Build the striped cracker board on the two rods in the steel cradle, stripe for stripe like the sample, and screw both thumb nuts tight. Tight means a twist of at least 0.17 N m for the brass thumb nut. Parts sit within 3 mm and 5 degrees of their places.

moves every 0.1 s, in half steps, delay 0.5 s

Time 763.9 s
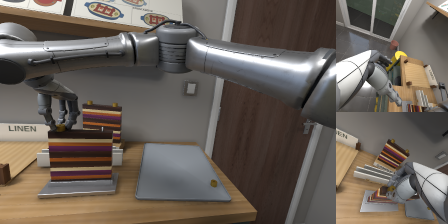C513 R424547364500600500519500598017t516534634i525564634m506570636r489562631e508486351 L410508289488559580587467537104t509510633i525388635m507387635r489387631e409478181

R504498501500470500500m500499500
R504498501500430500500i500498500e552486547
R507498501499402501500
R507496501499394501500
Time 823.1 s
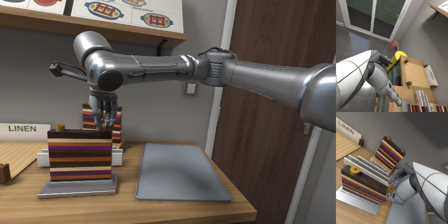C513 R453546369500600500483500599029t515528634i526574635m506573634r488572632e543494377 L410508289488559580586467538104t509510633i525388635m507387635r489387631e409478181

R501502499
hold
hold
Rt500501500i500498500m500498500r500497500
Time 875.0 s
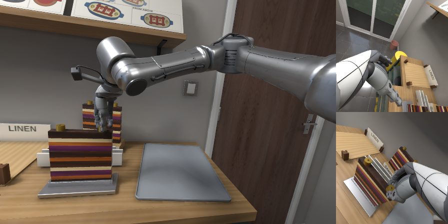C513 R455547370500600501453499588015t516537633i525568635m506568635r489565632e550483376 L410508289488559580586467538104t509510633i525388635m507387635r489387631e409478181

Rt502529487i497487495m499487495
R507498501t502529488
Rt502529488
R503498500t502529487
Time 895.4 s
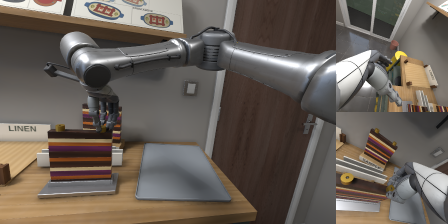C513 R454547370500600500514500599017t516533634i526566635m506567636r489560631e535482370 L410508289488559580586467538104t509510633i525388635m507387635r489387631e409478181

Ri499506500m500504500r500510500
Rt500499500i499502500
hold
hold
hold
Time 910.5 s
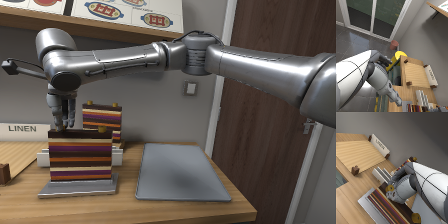C513 R425547364500600500465500594015t516535634i524566635m506565635r489560631e520487362 L410508289488559580586467538104t509510633i525388635m507387635r489387631e409478181

Rm500499499r500502500
Rt500500499i500502500m500500499
Rt500497499i499503500m500503499r500504500
Rt499495500i499506500m500506500r500507500
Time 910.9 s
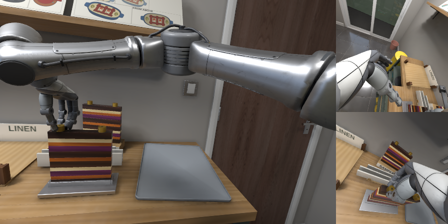C513 R424547364500600500512500599015t516534634i525563635m507567636r489560631e511488354 L410508289488559580586466538104t509510633i525388635m507387635r489387631e409478181

Ri500506500m500506500r500510500
Rt500498501m501503501r500509500
R503498500500494500500i501500500r500505500
R503498500500464500500
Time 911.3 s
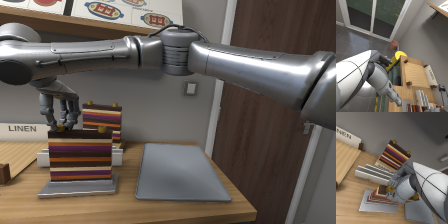C513 R425547364500600500514500599019t516532634i525568635m506567635r489562631e510488354 L410508289488559580586467538104t509510633i525388635m507387635r489387631e409478181

R504498501500430500500
R507498501499412501500e567494557
R509498502499414501500
R507498501499444501500
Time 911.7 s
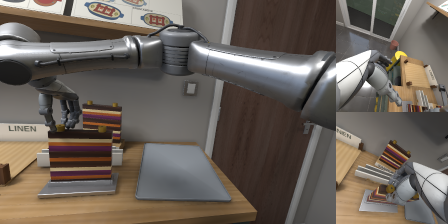C513 R425547364500600500513500599030t515528634i524574635m506573635r489572631e510488354 L410508289488559580586467538104t509510633i525388635m507387635r489387631e409478181

R503498500499478501500
hold
Rt501503500i500498500m500497500r500498500
Rt501506500i500495500m500494500r500495500
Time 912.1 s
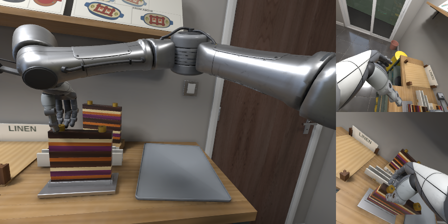C513 R425547364501600500473500596028t515528634i525573635m507573636r489573631e519486361 L410508289488559580586466537104t509510633i525388635m507387635r489387631e409478181

Rt501506500i500495500r500495500
Rt501505500i500495500m500494500r500495500
Rt500501500i500495500m500494500r500495500
Rt501507498i499497499m500497499r500494500
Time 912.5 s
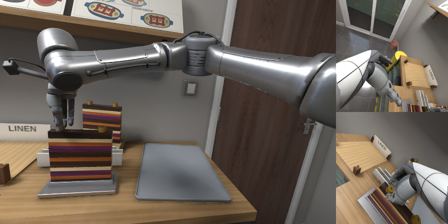C513 R425547364500600500450500587028t515528634i525573635m507573636r489573631e525487366 L410508289488559580586467538104t509510633i525388635m507387635r489387631e409478181

Rt502520494i498491497m499495497
Rt504532487i498485494m499493495
R504498498500506500500t504533485i498482493m499490495
R503498500500536500500t504533485i498481492m500489495r500499500
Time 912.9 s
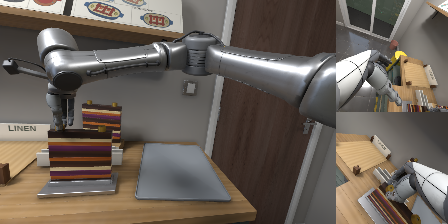C513 R425547364500600500450500587018t516533635i525568636m507567636r489567631e525487366 L410508289488559580586467537104t509510633i525388635m507387635r489387631e409478181

R501498499500570500500t503531486m500488495e439502454
R500498497500588500500t503531486i496480492
R500498497501588499500t502524491i496486495m499491497
R503498500501558499500t500508498i499497499m500495499
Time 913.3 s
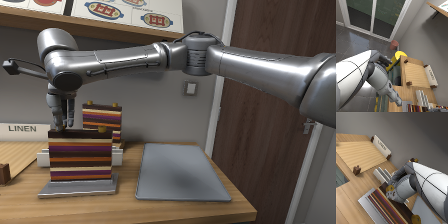C513 R425547364500600500451500587014t516536634i525567635m506566635r489562631e525487366 L410508289488559580586467538104t509510633i525388635m507387635r489387631e409478181

Rt500499500i501503501m500498500r500501500
Rt500499500i501504501m500498499
Ri501504501m500499499r500502500
R504500498t500500499i500503500r500502500
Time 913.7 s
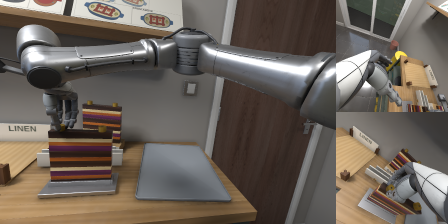C513 R425547364500600499488501599013t516537634i526565635m507568636r489561631e516487359 L410508289488559580586467538104t509510633i525388635m507387635r489387631e409478181

Rt500498500i500504500m500503500r500504500
Rt499494500i500506500m500505500r500508500
Ri499504500m500506499r500509500
Ri499501500r500507500
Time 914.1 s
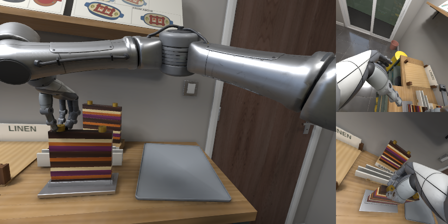C513 R425547364500600500514500599018t516534634i526567635m507569636r489562631e510488354 L410508289488559580586467538104t509510633i525388635m507387635r489387631e409478181

R503498500500494500500t500499500m500501500
R503498500500464500500m500498500e524494521
R504498501500430500500
R507498501499412501500i499500500
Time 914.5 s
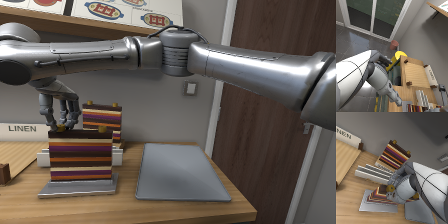C513 R425547364500600500514500599025t515530634i526572635m507572635r489568631e510488354 L410508289488559580586467538104t509510633i525388635m507387635r489387631e409478181

R509498502499414501500e570500554
R504496501500444503500e544498531
R503496500500476503500
hold
